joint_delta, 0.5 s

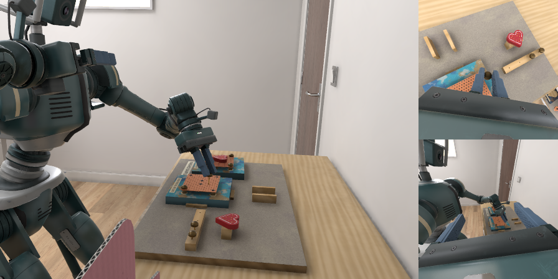R joints 32 44 25 113 -44 93 -39, 322 -258 416, 3 100 -7, 97 -1 24, 110. L joints 48 34 -51 119 -136 86 32, 482 82 120, 50 -30 -82, -52 -86 0, 18. Torso joints 363. Base. Camera 707 -846 458, -23 94 -25, 97 24 2

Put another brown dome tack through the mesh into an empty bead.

L417681592554553430492492
